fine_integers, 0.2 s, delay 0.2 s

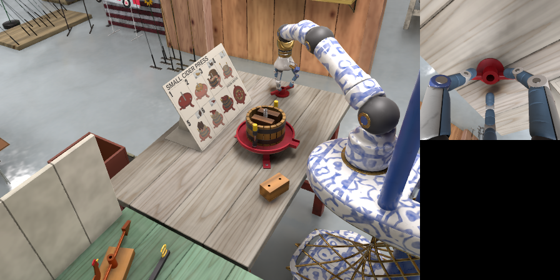R 588 -340 53, 0 1 -100, 78 62 0, 57, tips 0 -36 147, 31 18 147, -32 18 146. Base. Camera -172 945 914, 55 -55 -62, -75 -66 -8
58764,-33974,5290,-13639,-28258,-58,5653,0,-3603,14670,3134,1832,14660,-3157,1824,14622,0,0,0

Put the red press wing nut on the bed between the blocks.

58986,-34022,2939,-13637,-28281,-61,5665,0,-3558,14667,3149,1830,14657,-3114,1777,14616,-10,20,0
